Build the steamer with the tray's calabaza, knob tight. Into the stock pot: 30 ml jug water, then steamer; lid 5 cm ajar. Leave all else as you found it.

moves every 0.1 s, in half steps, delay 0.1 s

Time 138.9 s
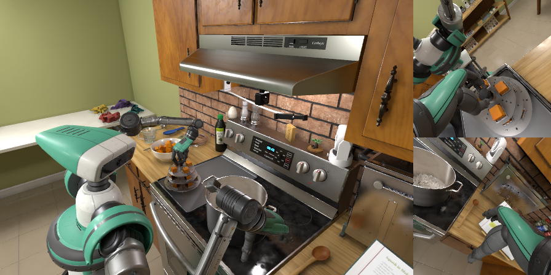C525 R530626356500600500582500557096t515488623i521606624m504606625r487607622l472604602e470643308 L460660520500600500585500552024t515473624i524434625m506434624r490457556l478458551e404605516

L500500500500492500500t500501500i500499500m500499500
L500502500500454500500t500501500i500498500m500498500e479524527
L500500500500412500500t500502500i500497500m500498500e454548554
L498500501500388500500t500508500i500493500m500493500r500501502l500501502e431560566
L496498502499382498500t500508500r500501504l500501503
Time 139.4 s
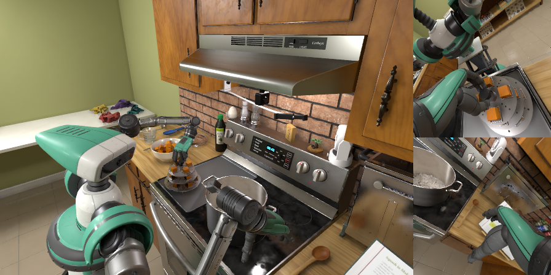C525 R531626356500600500582500557096t515488623i521606624m504606625r487607622l472604602e470643308 L461661520500600501549500587033t515477624i524429625m506430624r490458557l478458551e396612524

L496498502499382498500t500505500l501502505e399540548
L497496499499382498500i500499501m500498501r500501506l501501503
L499498498499382498500l501502503
L499496498499382498500r500501505l501501503
L499498498499382498500r500500502
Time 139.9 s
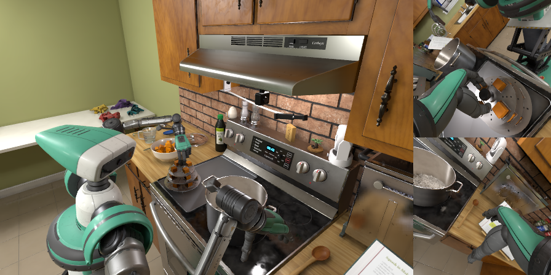C525 R530626356500600500582500557096t515488623i521606624m504606625r487607622l472604602e470643308 L460661520499600501449499586043t515482624i524425626m506425625r490459564l479461557e370619532

L499498498499384498500r500500502l500500502
L499498498501388497500e423500489
L499498498501394497500i500499500
L501498497501398497500
L502500499501402497500e488504499
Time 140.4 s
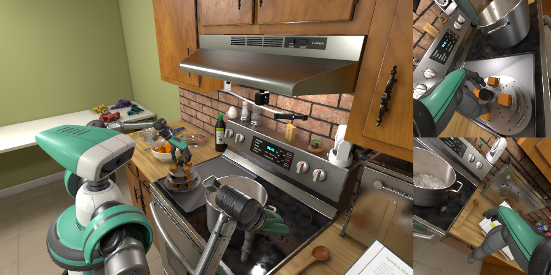C525 R530626356500600500582500557096t515488623i521606624m504606625r487607622l472604602e470643308 L460661520499600500400499507043t515482624i524425626m506425625r490459566l479461559e353619530

L502498499502400499500e512500503
L501500502502392499500
L502498499502384499500
L502498499502382499500
L502496499503382501500e596428474
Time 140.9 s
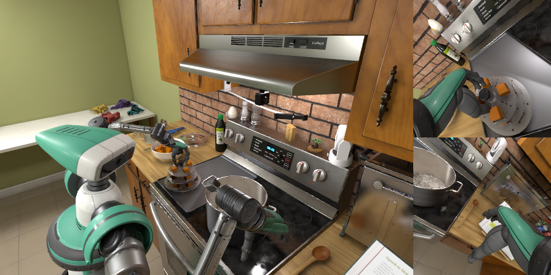C525 R530626356500600500582500557096t515488623i521606624m504606625r487607622l472604602e470643308 L460661520500600499437499422043t515482624i524424626m506425625r490459566l479461559e363612529

L501498502503382501500
L500498500503382501500e608442458
L500500500501382502500e606454452
L500498500502382504500
L500500500502382504500e591492463
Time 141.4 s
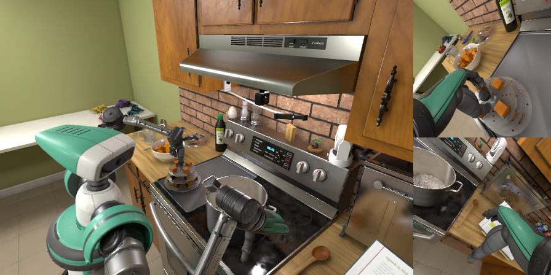C525 R530626356500600500582500557096t515488623i521606624m504606625r487607622l472604602e470643308 L460660520501600499536499407043t515482624i524424626m506425625r490459566l479461559e388599519

L500500500501384502500e578490458
L500498500501384502500e566496461
L500498500501400502500e550500471
L500498500499442503500
L498498501
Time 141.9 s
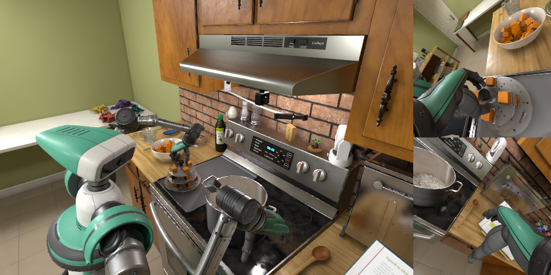C525 R530626356500600500582500557096t515488623i521606624m504606625r487607622l472604602e470643308 L461660520500600500594500466043t515482624i524424626m506425625r490459566l479461559e402599512

hold
hold
hold
L499498498t500499501i500503500m500502500
L496496500501500497500t500493501i500508500m500507500
L496498500t500489500i500506500m500511500
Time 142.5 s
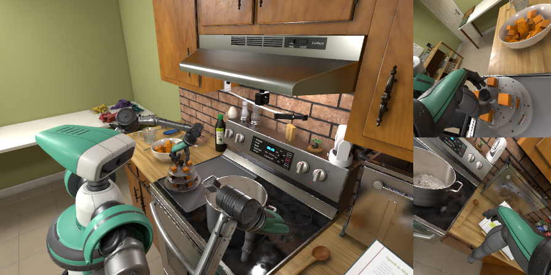C525 R530626356500600500582500557096t515488623i521606624m504606625r487607622l472604602e470643308 L460660520500600500595500468041t515482625i524426626m506426625r490459566l479461559e402599512

Lt500494500i500507500m500505500
Lt500499500i500502500
L500502500t500492498i499504499m500501499r500500499
L500504500t501482495i498508497m500507497r500500497l500500498
L498506501500508500500t502475491i498511496m500510495l501500497
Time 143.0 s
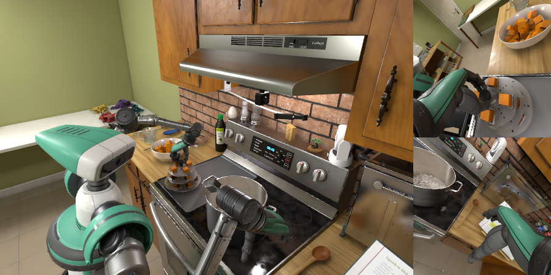C525 R530626356500600500582500557096t515488623i521606624m504606625r487607622l472604602e470643308 L460660520501600500595499468027t515475625i524434626m506433625r490459566l479461559e402599512

L498506501500546500500t502475491i499511496m500510496r500500497
L496504502500588500500t503473490i499514496m500511496r500500497l501499497e459482507
L496504502500612500500t503471490i498515496m500512496
L496504502500618500500r500500497l500500498e427488522
L498504501500620500500t502472490i498514496m499511496l500500498
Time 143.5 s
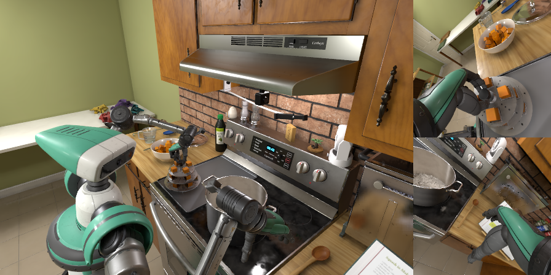C525 R530626356500600500582500557096t515488623i521606624m504606625r487607622l472604602e470643308 L460661520501600500559499419023t516473624i524435625m506435624r491459561l479460555e391596515

L498506501500620500500t502476492i498512497m499510497r499500497l500500498e408528548
L498506501500618500500t501479493i498510497m500508497l500499498e402564564
L498506501500618500500t501482495i498509498m500507498r500499498
L498506501500618500500t501484496i499508498m500506498l500499499
L497504499500618500500t500485496r500499499l500499499
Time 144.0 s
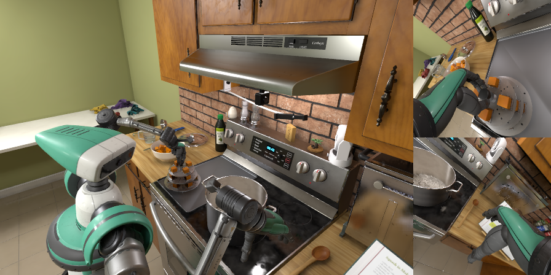C525 R530626356500600500582500557096t515488623i521606624m504606625r487607622l472604602e470643308 L460661520500600499460499408023t516473624i524434625m506435625r490459557l479459552e367609527

L497506499500616500500t500486496m500505498r499499499
L497506499500614500500e431560512
L497506499499612498500t501485496i499509497m500507498r500499499
L497506499499610498500t501482495i498511497m500509497r500499499
L498504501498610501500t502481494i498512496
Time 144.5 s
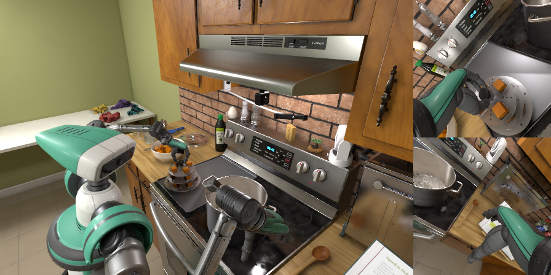C525 R530626356500600500582500557096t515488623i521606624m504606625r487607622l472604602e470643308 L460661520500600500401500484023t515472624i524434625m506434625r490458556l478459551e353623531

L498504501498610501500t502480494m500510497e531532515
L498506501498614501500
L498506501497616499500
L498504501498618501500
L498504501498620501500e601496500
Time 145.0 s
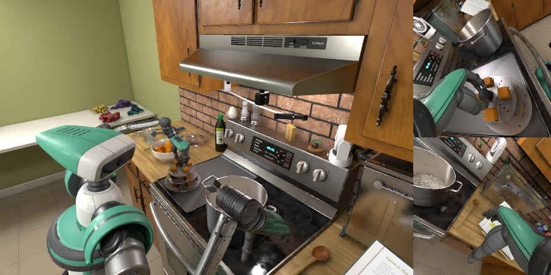C525 R530626356500600500582500557096t515488623i521606624m504606625r487607622l472604602e470643308 L460661520500600500433500574023t514472624i524434625m506434625r490457556l478459551e367627534

L498504501498620501500
L497506499500618500500e607492485
L497504499500608500500e594486480
L498504501501592502500
Re501500502 L498504501501580502500e564484476
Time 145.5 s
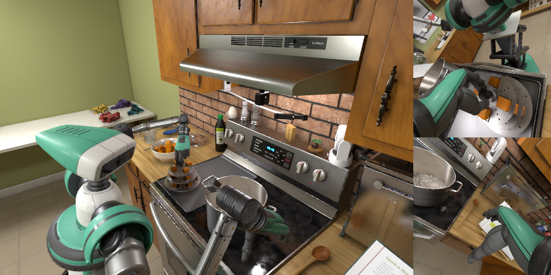C525 R530626356500600500582500557096t515488623i521606624m504606625r487607622l472604602e470643308 L460661520501600500525500597023t514473624i524435625m506435625r490457556l478459551e391624530

L499506498501576502500e552452465
L499506498501576502500t503480494i499510497e547414448
L498506501501578502500e544406436
L496504502501564502500e537430446
L496504502501536502500
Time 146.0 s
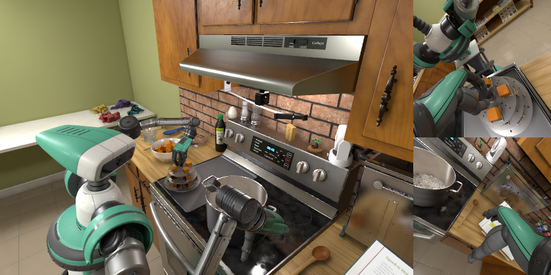C525 R530626356500600500582500557096t515488623i521606624m504606625r487607622l472604602e470643308 L460661520501600500580499560023t515473624i524435625m506435625r490457556l478459551e402607518

hold
hold
hold
hold
L498502501t502483495i498508498m500506497e502494495
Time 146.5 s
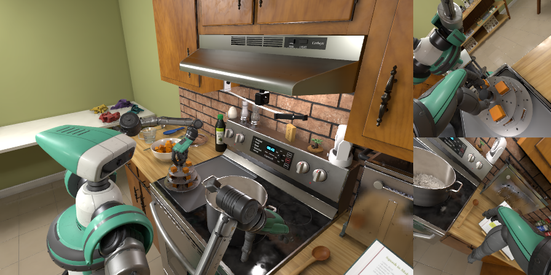C525 R530626356500600500582500557096t515488623i521606624m504606625r487607622l472604602e470643308 L460661520501600500585499552023t515473624i524435625m506436625r490457556l478459551e403606517

L498500501t501494498i499503499m500502499e506492493
L498498501t500501500i500499500m500499500
L498498501500492500500t500501500
L498500501500454500500t500501500i500498500m500498500e479524527
L499500503500412500500t500501500i500498500m500498500e456550553
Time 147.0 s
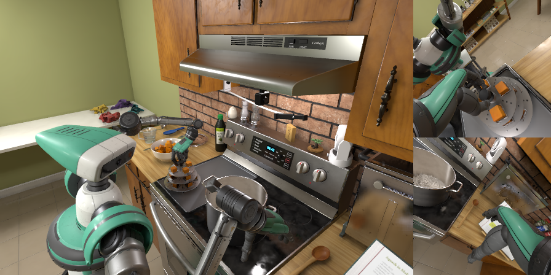C525 R530626356500600500582500557096t515488623i521606624m504606625r487607622l472604602e470643308 L460661520500600501583499556027t515476624i524434625m506434625r490457556l478459551e402607518

L497500503500388500500t500504500i500495500m500494500r500500501l500500501e432550559
L497498503500382500500t500506500i500493500m500492500r500500503l500500503e415544554
L497498499499382498500r500501503l500501503e405540547
L499498498499382498500r500502506l501502505
L499498498499382498500t500501500i500498500r500501504l500501503
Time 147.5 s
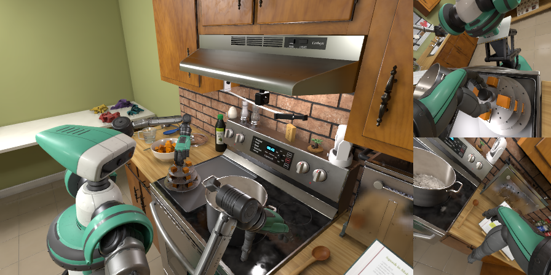C525 R530626356500600500582500557096t515488623i521606624m504606625r487607622l472604602e470643308 L460661520499600501499499600041t515482624i524426625m506425625r490458559l478459554e380618531

L499496498499382498500r500500504l500500503e390506508
L499498498499382498500r500500502l500500502
L499498498499384498500r500500502e406500492
L500498500501390497500r500500502l501500501
L501498497501396497500l501500501
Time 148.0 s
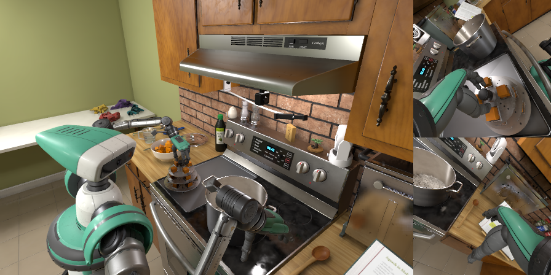C525 R530626356500600500582500557096t515488623i521606624m504606625r487607622l472604602e470643308 L460661520498600500414499550043t515482624i524425625m506425625r490459565l478460558e356618530

L501500497501400497500r500501501e465512496
L502498499501402497500l500501501e486516502
L501498502502400499500e511506504
L500498500502394499500
L502498499502386499500
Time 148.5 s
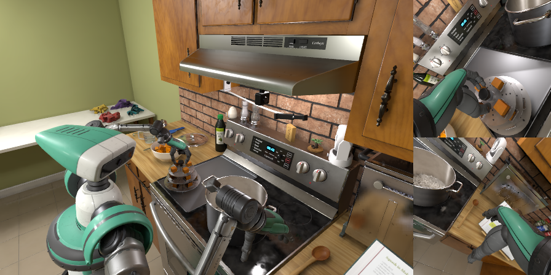C525 R530626356500600500582500557096t515488623i521606624m504606625r487607622l472604602e470643308 L460661520499600498407499464043t515482624i524425625m506425625r490460566l478461560e355619530

L502496499502382499500
L502498499503382501500e594426475
L502498499503382501500
L501498502503382503500
L500500500502382504500e607454456
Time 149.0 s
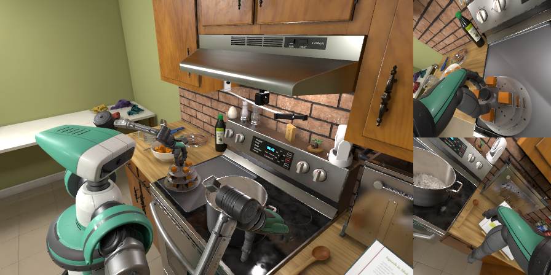C525 R530626356500600500582500557096t515488623i521606624m504606625r487607622l472604602e470643308 L460661520502600499483499401043t515482624i524425625m506425625r490460566l478461560e377604524

L500500500501384502500
L500496500501382502500e589484460
L499500498499382503500e581488457
L500500500499384503500e570492460
L500498500501398502500e552498470
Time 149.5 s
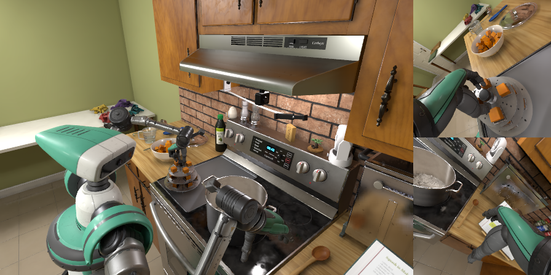C525 R530626356500600500582500557096t515488623i521606624m504606625r487607622l472604602e470643308 L460661520501600500577499436043t515482624i524425625m506425625r490460566l478461560e398598514

L500498500501438502500
hold
hold
hold
hold
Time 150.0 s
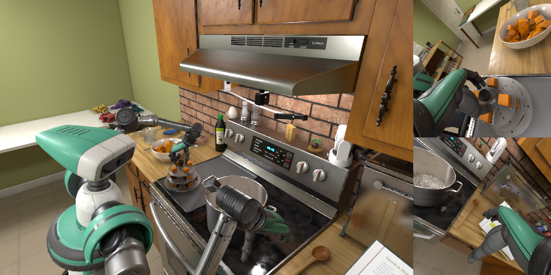C525 R530626356500600500582500557096t515488623i521606624m504606625r487607622l472604602e470643308 L460661520500600500595500469043t515482624i524425625m506425625r490460566l478461560e402599512

L500496500t500499500
L500494500t500494500i500506500m500506500
L500496500t500489500i500511500m500511500
L499502498t501493499i499502500m500502500
Lt500501500i499500500m500500501
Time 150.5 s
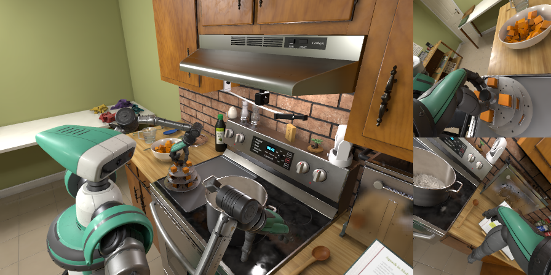C525 R530626356500600500582500557096t515488623i521606624m504606625r487607622l472604602e470643308 L460660520501600500595500468028t515475624i524432625m506433625r490460566l478461560e402599512

Li500503500m500503500
L498504501t501491499i500505500m500506499r500500499l501500499
L498506501498508501500t502478494i499510497m500510496r500500497l501500497
L498504501500546500500t503469489i498513495m499513494e483488501
L499504503500588500500i498513496m499512495r500500497l501500497
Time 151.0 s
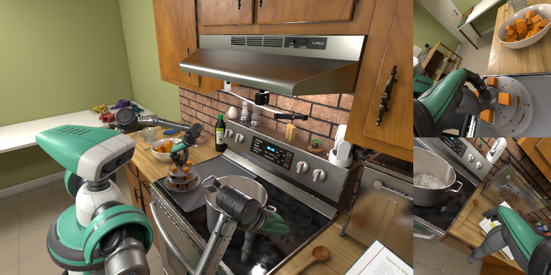C525 R530626356500600500582500557096t515488623i521606624m504606625r487607622l472604602e470643308 L460661520500600500590500457023t516473624i523434624m506435624r490460563l479461557e401598512

L498502501500612500500r500500497l501499497
L496502502500616500500t502472490i499514496e428488521
L497502503500618500500r500500497l500500498
L498502501500618500500t501474491i498514496l500500498e407526546
L500502500500618500500t501476492i498512497m500510497r500499497e401558562
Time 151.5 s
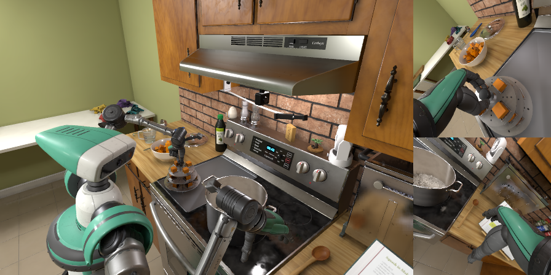C525 R530626356500600500582500557096t515488623i521606624m504606625r487607622l472604602e470643308 L460661520500600500521500402023t516472624i524435625m505436624r490460560l479461554e387596517

L498502501500618500500t500478493i498511497m500509497l500499498
L498502501500618500500t500480494
L498504501500618500500t500482494i499510497m501508497r500499499l500499499
L498504501499616498500t499483495i499509497m501507497l500499499
L497504499499614498500t500484495r499499499
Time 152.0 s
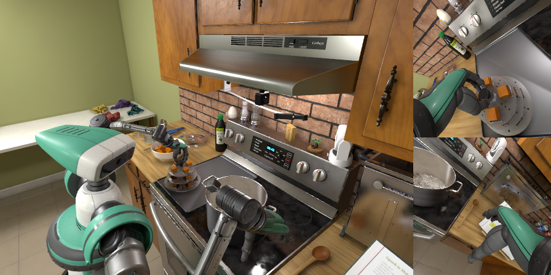C525 R530626356500600500582500557096t515488623i521606624m504606625r487607622l472604602e470643308 L460661520499600500420500440023t515472624i524434625m506435624r490459557l478459551e358616530

L499504498499610498500t500481494i498510497m500509497r499499499
L500502500498608501500t501477493i498513497m499512496e480530505
L500502500498608501500t502475491i498514496m499513495r500499499
L500502500497608499500
L498504501497610499500t502476492
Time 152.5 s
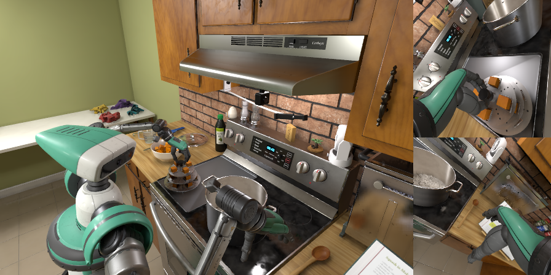C525 R530626356500600500582500557096t515488623i521606624m504606625r487607622l472604602e470643308 L460661520500600501403500522023t514472624i523434625m506435624r490458556l478459551e353623531

L498504501498614501500t502477492i499512496m500511496r500499500
L498502501498616501500t502478493
L499502498498618501500t502480494i499511497m500510497
L497504499498618501500t502481494i498510497
L497504499499620503500m500509497e612494485
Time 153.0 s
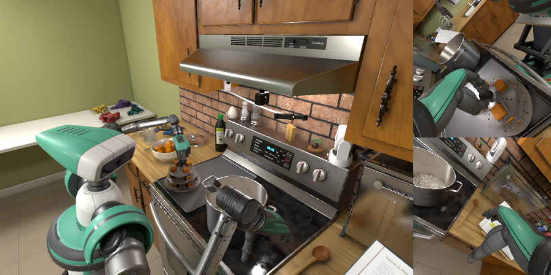C525 R530626356500600500582500557096t515488623i521606624m504606625r487607622l472604602e470643308 L460661520501600500477500597023t514472624i524434625m506435625r490457556l478459551e377625533

L498504501499616503500t502482495e605482475
L500502500499610503500i499509498m500508497
L499504498501602502500e578464463
L499504498501592502500e562426448
L497504499501584502500e550406436
